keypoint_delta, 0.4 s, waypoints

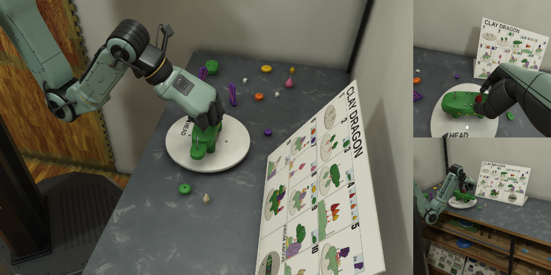R -6 597 695, 18 94 29, 83 1 -56, 17, tips 20 30 148, 20 81 150, 8 52 86, -13 49 78. Base. Camera 715, 0 69 72, 100 1 0

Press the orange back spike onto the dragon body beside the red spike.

R500498501504500497496500502t500500500i499500500m499500503r500499502 B500500500
